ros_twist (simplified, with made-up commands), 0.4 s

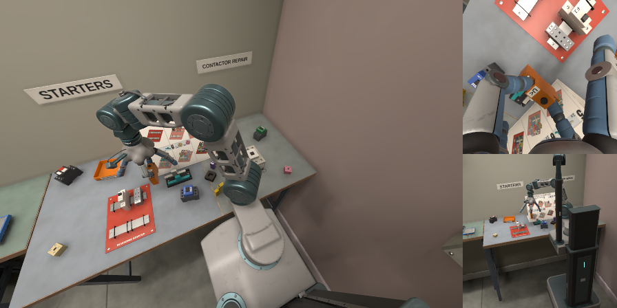R 466 296 170, 0 6 -100, 100 -8 0, 38, tips 0 -28 156, 109 0 150, 0 29 157, -98 0 156. Base. Camera 10 133 696, 58 -25 -78, -40 -92 0

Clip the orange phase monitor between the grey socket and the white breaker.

twist: {linear: {x: -0.029, y: 0.229, z: -0.017}, angular: {x: 0.01, y: 0.00, z: 0.20}}
gripper: {position: 0.023}
thumb: {thumb_x: 0.000, thumb_y: 0.000, thumb_z: 0.000}
index: {index_x: 0.000, index_y: 0.000, index_z: 0.000}
middle: {middle_x: 0.000, middle_y: 0.000, middle_z: 0.000}
ring: {ring_x: 0.000, ring_y: 0.000, ring_z: 0.000}
cmd_vel: {linear: {x: 0.000, y: 0.000}, angular: {z: 0.000}}
